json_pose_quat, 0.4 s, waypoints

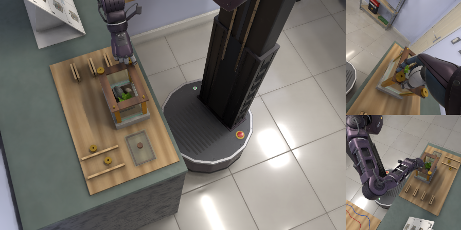R 362 -119 1040, -1 0 -100, 42 91 0, 7, tips -2 27 104, 27 54 105, 6 38 56, -8 34 51, -18 34 46. Base. Camera 697 476 2066, -28 -31 -91, -77 64 2
{"arm": {"position": [0.362, -0.119, 1.040], "rotation": [0.003, -0.213, -0.977, 0.002], "gripper": 0.007, "thumb": [-0.002, 0.027, 0.104], "index": [0.027, 0.054, 0.105], "middle": [0.006, 0.038, 0.056], "ring": [-0.008, 0.034, 0.051], "little": [-0.018, 0.034, 0.046]}, "base": [0.000, 0.000, 0.000]}

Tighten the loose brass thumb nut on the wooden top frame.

{"arm": {"gripper": 0.000, "thumb": [0.008, 0.036, 0.104], "index": [0.021, 0.044, 0.103], "middle": [0.006, 0.038, 0.057], "ring": [-0.008, 0.034, 0.052]}}
